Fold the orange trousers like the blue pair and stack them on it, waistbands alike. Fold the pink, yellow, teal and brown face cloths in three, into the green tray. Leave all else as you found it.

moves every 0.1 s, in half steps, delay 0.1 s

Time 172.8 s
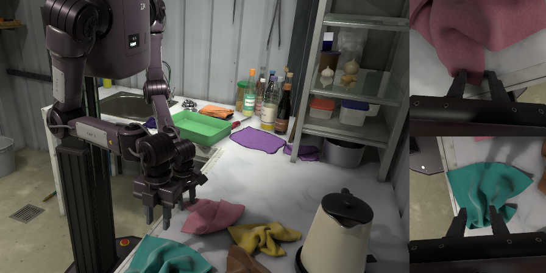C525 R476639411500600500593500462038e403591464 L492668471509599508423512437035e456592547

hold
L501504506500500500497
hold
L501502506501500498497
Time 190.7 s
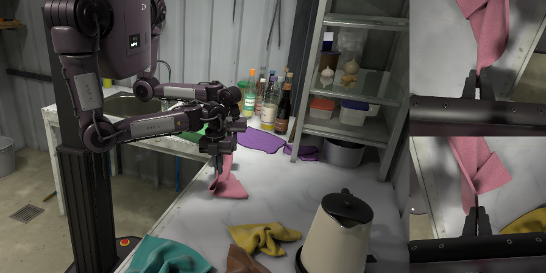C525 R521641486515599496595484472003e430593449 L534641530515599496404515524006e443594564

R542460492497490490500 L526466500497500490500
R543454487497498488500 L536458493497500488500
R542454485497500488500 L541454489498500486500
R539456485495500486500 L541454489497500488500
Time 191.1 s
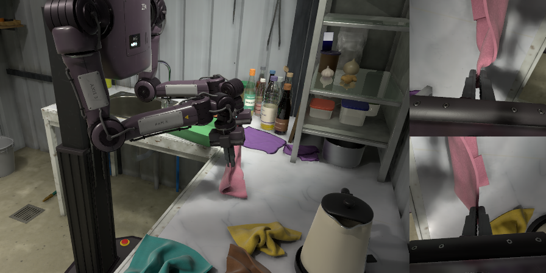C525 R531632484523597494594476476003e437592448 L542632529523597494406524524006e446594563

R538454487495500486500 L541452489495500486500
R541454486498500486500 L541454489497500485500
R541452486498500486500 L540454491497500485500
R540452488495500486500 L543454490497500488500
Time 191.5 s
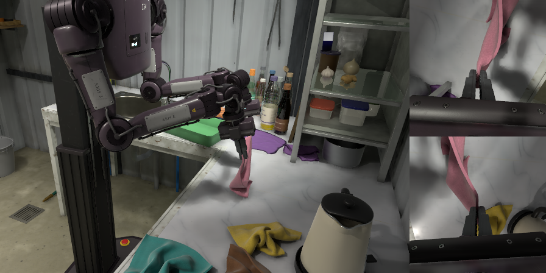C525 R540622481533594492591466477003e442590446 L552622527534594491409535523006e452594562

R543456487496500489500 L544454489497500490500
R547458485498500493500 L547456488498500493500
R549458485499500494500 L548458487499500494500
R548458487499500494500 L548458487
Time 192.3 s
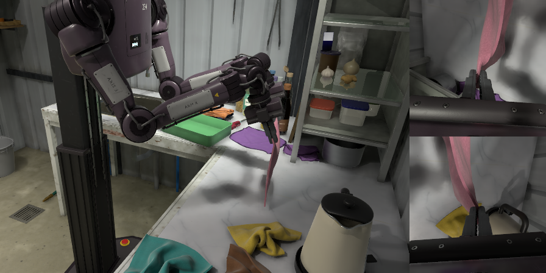C525 R560605475541591490588458478003e457583448 L572605523541591489412543522006e471590555

hold
L496498499
hold
hold
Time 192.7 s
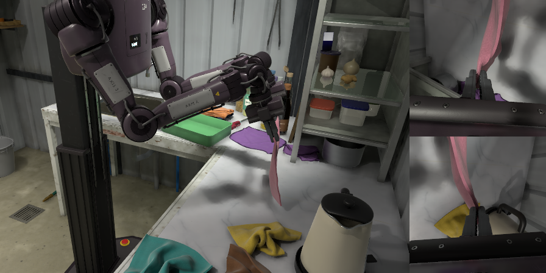C525 R560605475541591490588458478003e457583448 L572605522541590489412543522006e471590555

hold
L497500498
hold
hold
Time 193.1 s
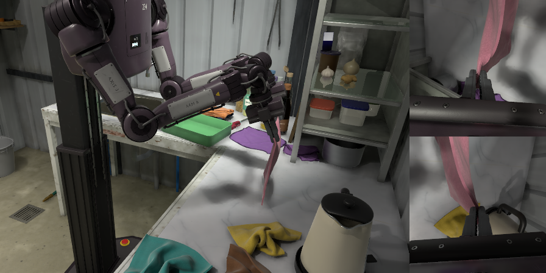C525 R560605475541591490588458478003e457583448 L572606522541590489412543522006e471590555

hold
R475506503500500500500 L477504507500500503500
R454514507500500503500 L456512514
R445514508 L446514514
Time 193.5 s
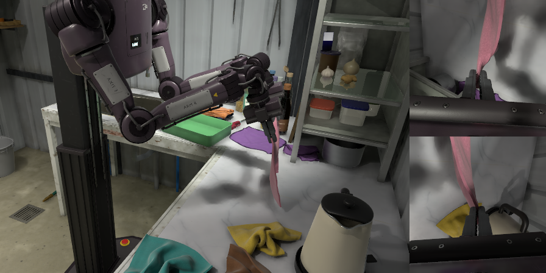C525 R555607476540591490588459477003e454585447 L568607524540591490412541522006e467591555

R448514508 L449514514502500501500
R457518507500500503500 L459516511
R469518507 L469518507500500503500
R475518506500500503500 L474520505
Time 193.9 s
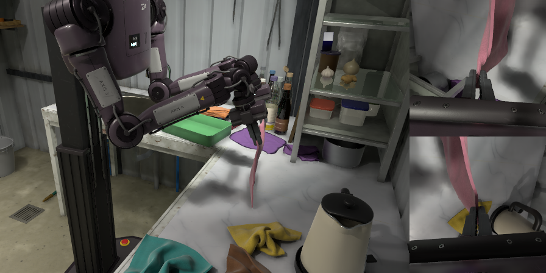C525 R546610478539592490589460477003e448588445 L558611526539592490411540522006e458593558

R472520506 L472518506500500503500
R469520507502500501500 L471520508
R471520505502500501500 L472522506500500503500
R474522505500500503500 L472522506
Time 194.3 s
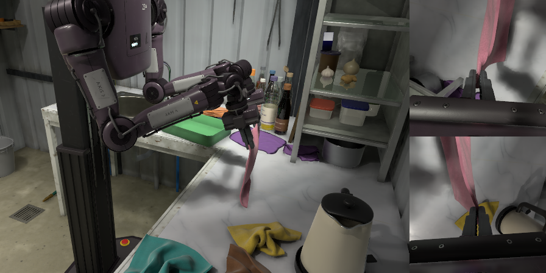C525 R540615479537592491589462477003e443589443 L553616528537592490410539523006e452594560

R474526505 L472524506500500503500
R468530508500500503500 L469530507502500504500
R463534509502500504500 L464532507502500504500
R461536508501500506500 L460534509501500506500
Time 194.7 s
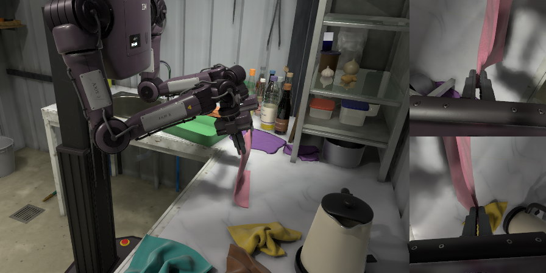C525 R534622481535593491590464477003e438591442 L546622529535593491409536523006e446594564

R463534509501500506500 L460536509502500507500
R463536509502500507500 L463536509502500507500
R463536509502500507500 L463536509501500506500
R461536508502500507500 L463536509502500507500
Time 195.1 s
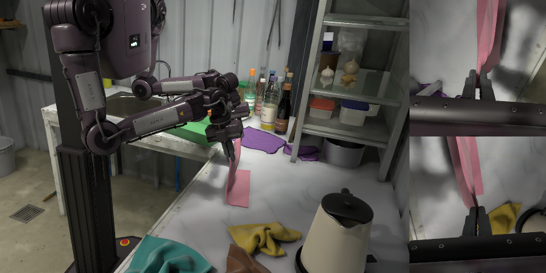C525 R526631483530595492592469476003e432592441 L538631532530595492408531523006e440593568

R461536508502500507500 L463536509502500507500
R463536509501500508500 L461536508501500508500
R463536509503500510500 L461536508503500510500
R463536509503500510500 L463536509503500510500
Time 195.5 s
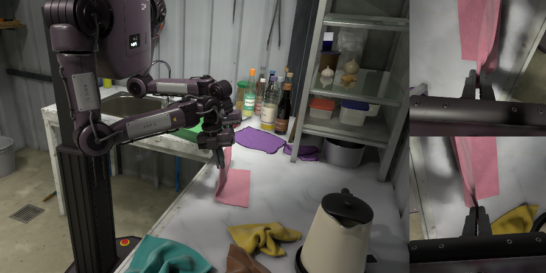C525 R518639485524597494594475476003e427592442 L530639534524597494406525524006e435592571

R463536509503498510500 L463536509503500510500
R465532509502498507500 L465532509502500507500
R467530507502500507500 L468528508501500506500
R469528507501500506500 L469528507501500506500
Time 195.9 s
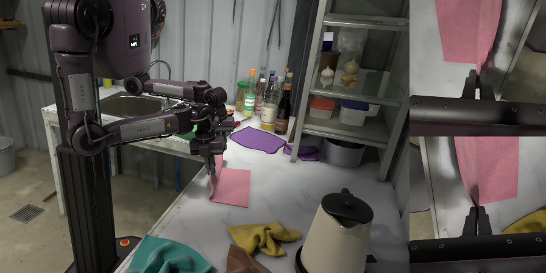C525 R510646487518598495595481476003e423593443 L523647536518598495405519524006e431591574

R469528507501500506500 L471528505502500507500
R471528505502500507500 L469528507
R472526506 L472526506502500504500
R482514504500500503500 L482514504e490498497
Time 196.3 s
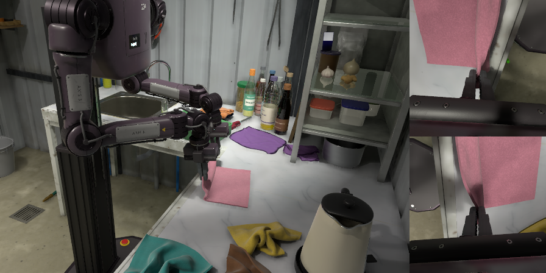C525 R504653489514599497596485476003e419593443 L517653537514599496404515524006e429589577

R493504499 Le493500489
hold
hold
hold
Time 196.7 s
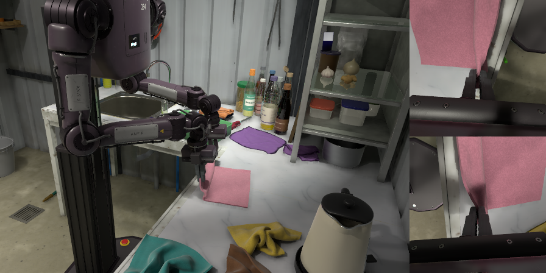C525 R504654489514599496596486476003e419593443 L516654537514599497404514524006e427589576

L497500500
hold
R497498500
hold
hold
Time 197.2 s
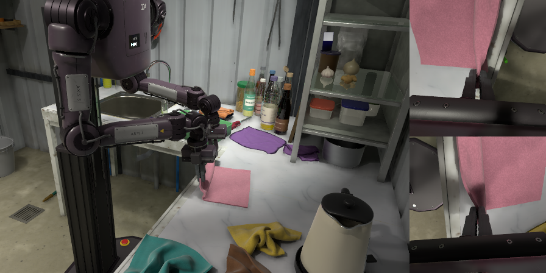C525 R503653489514599496596486476003e419593443 L516654537514599497404514524006e427589577

hold
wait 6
Re508498496
Re513498493
Re515500497
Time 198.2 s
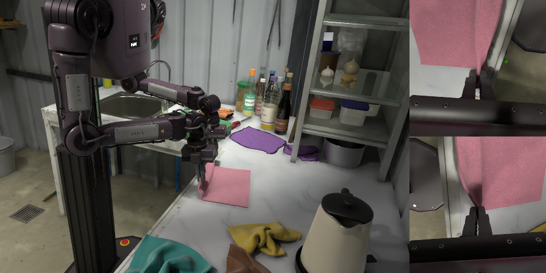C525 R504653489514599496596485476003e421593442 L516654537514599497404514524006e427589577

Re516500499
Re518498499
Re521498499
Re524498498
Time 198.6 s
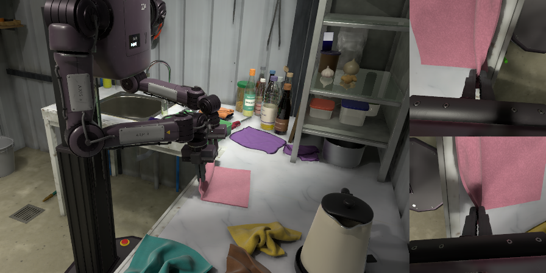C525 R503653489514599496596485476003e425592440 L516654537514599497404514524006e427589577

Re528498499
Re531496496
Re534494496
Re537492491
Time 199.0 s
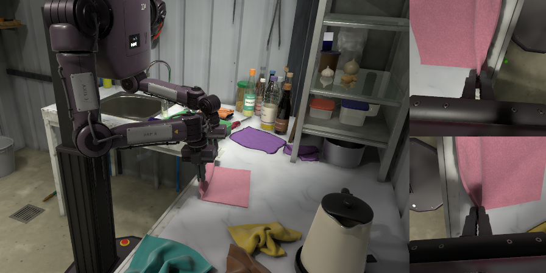C525 R504653489514599496596485476003e431591438 L516654537514599497404514524006e427589577

Re541488486
Re546484483
Re551480476
Re554476473
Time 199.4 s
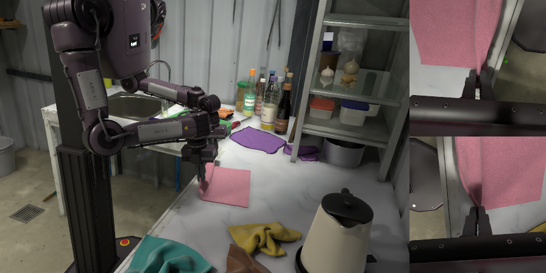C525 R504653489514599496596485476003e441588434 L516654537514599497404514524006e427589577

Re555472472
Re558466471
Re559460472
R500498500e558456474
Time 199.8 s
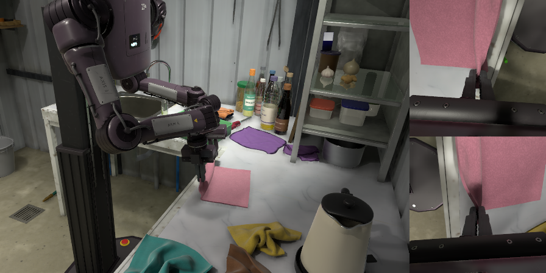C525 R503653489514599496596485476003e454580427 L516654537514599497404514524006e427589577

R500498500503500502500e556454480 L500500500500500503500
R510502497503496512500e554460496 L504502501503496512500
R519504495506492522500e548472517 L507502498504494521500
R525502494506492528500e546474525 L509502495506492525500
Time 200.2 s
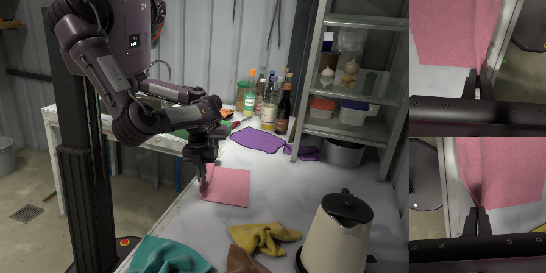C525 R505654488508600498597492478003e465572426 L517654537508600498403508522006e431591569

R525502494506492528500e548470530 L511504496506492528500
R522508497504494524500e544470534 L512508497506494525500
R520514497504498521500e536478538 L515514497504498521500
R517514498505500519500e533480543 L518516496504500518500
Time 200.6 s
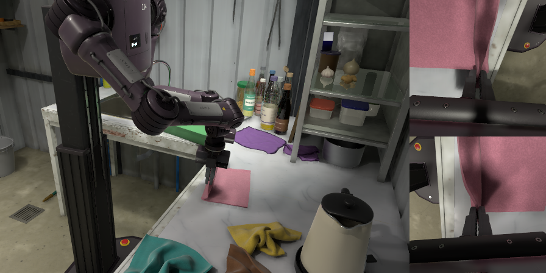C525 R511656487488599502598512482003e474566433 L520656536488599502402488518006e442593559

R516516495504500518500e531480552 L518516496504500518500
R515522497502500517500 L515520497504500518500
R511526499503500515500 L512524497503500515500
R507526498503500512500 L508524499503500512495
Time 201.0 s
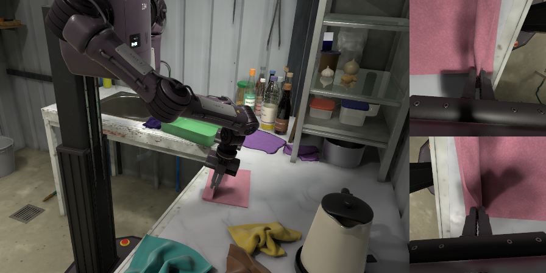C525 R515661487474596505595526483003e480563446 L524661535474596504405474517006e454593556

R505520496501500511500 L506522499503500512500
R502510497501500508500 L504516498501500508500
R500502497 L501506498500500503500
hold
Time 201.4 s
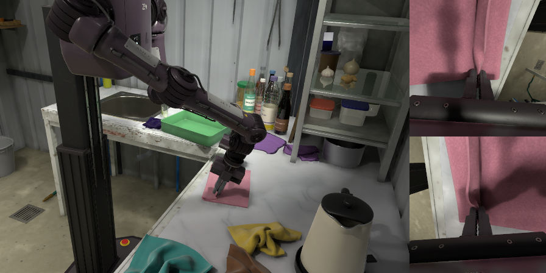C525 R517665487467594506593534484003e482559464 L526665535466594506408466517004e459592555

hold
hold
hold
hold
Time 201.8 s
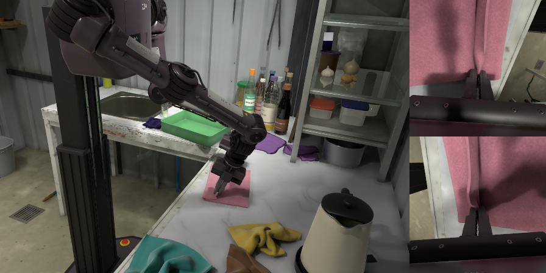C525 R517665487467594506593533483003e482559464 L526665535467594506407466517004e459592555

hold
hold
hold
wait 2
R494496498500500500517 L498498499500500500516
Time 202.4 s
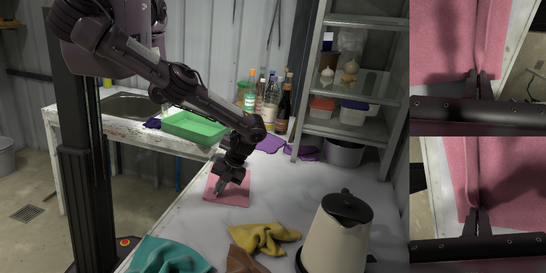C525 R517665487467594506593533483003e482559464 L526665535467594506407466517004e459592555

Re500502490
hold
hold
hold
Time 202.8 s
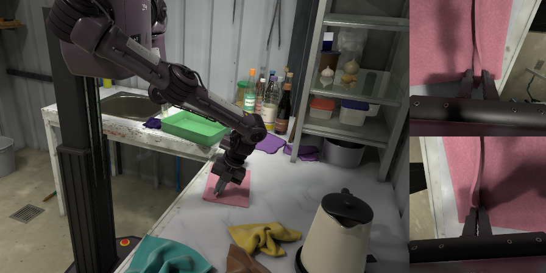C525 R517665487467594506593533483006e482559462 L526665535467594506407466517020e459593555

hold
hold
hold
hold
R495496496500500497500
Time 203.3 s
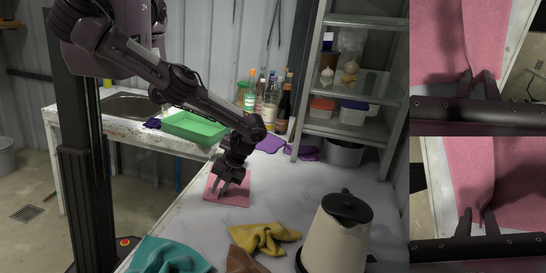C525 R517665487467594506593534483020e482559462 L526665535467594506407466517020e459593555

R504498495499500492500 L507498498501500493500
R511496493498500486500 L515498497498500486500
R515496494498500483500 L518498496496500482500
R516496495496500482500 L518496496496500482500
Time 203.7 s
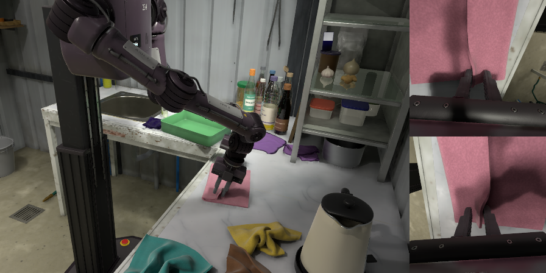C525 R520665486476597505595525483020e481562450 L529665535475597505405475517020e458593556

R518496496496500482500 L522496494496500482500
R521496496497500480500 L525496494496500479500
R525496494496500479500 L525496494496500479500
R525494494497500480500 L525496494496500482500
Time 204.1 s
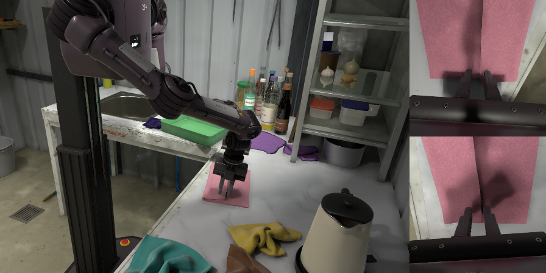C525 R525664485491600501598510482020e480563442 L535665534490599502402490518020e456594560

R525490494498500486500 L523492490498500486500
R525488494499500492500 L522488484499500492500
R524486496499500494500 L522486482499500494500
R524486496 L520486480498500496500
